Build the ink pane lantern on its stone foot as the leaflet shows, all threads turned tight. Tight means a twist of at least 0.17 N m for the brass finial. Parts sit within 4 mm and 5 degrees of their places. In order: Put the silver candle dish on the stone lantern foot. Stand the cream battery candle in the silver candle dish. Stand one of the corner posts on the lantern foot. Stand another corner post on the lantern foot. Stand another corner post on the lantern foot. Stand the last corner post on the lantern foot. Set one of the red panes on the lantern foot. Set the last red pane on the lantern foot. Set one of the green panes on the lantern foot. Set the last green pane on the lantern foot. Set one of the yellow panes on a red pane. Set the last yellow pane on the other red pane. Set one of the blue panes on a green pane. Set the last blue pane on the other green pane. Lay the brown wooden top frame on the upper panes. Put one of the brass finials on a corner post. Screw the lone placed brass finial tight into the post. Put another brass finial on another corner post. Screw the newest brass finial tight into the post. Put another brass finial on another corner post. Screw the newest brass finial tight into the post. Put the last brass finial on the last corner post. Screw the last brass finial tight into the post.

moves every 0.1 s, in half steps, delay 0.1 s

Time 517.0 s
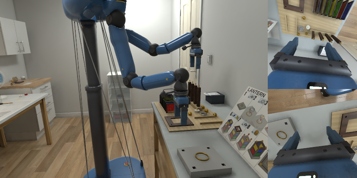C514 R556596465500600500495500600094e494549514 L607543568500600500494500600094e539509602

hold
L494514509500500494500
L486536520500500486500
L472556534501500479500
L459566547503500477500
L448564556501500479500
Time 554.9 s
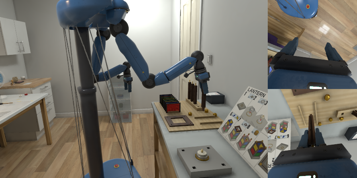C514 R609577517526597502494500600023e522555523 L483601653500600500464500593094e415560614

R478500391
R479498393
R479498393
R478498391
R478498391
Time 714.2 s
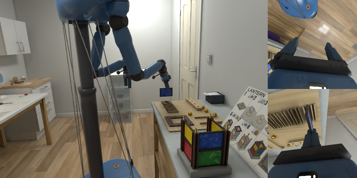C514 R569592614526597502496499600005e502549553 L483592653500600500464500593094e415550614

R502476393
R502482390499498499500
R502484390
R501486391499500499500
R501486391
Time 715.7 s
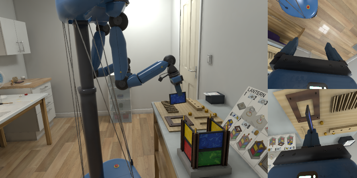C514 R573580523531595503494499600005e481555528 L483592653500600500464500593094e415550614

R508494390499500496500
R508494390
R509494388
R508492390500500497500
R508490390499500496500
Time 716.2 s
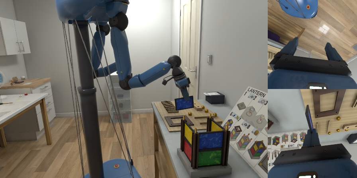C514 R575579493534594503493499600005e489555524 L483592653500600500464500593094e415550614

R506490391
R505488392499500499500
R502484393
R501482391
R498476394
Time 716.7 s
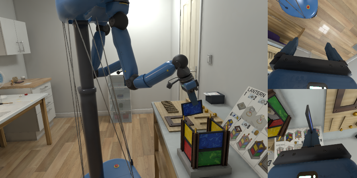C514 R576575462535594503493499600005e500551510 L483592653500600500464500593094e415550614

R494470395
R488460407499500501500
R481452420499500504500
R478454437500500506500
R481462453500500506500
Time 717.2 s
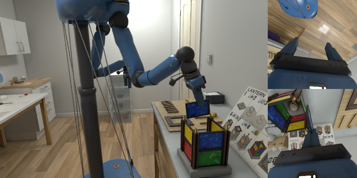C514 R572564438533594503493499600005e508543493 L483592652500600500464500593094e415550614

R486474469499500504500
R491488480
R497496492499500501500
R499498499
hold
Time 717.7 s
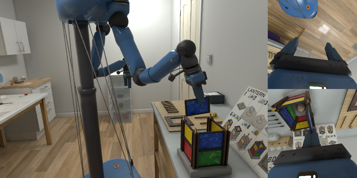C514 R570561433531595502493500600005e509541489 L483592653500600500464500593094e415550614

hold
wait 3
R501502501500498506500
R504506501501498510500
R504516501501498507500
R501526501
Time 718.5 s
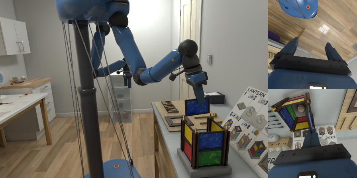C514 R570562433527596503492499600005e511540489 L483592653500600500464500593094e415550614

R500524500
R500514500
R497508500
R494506500
R496506499499500501500
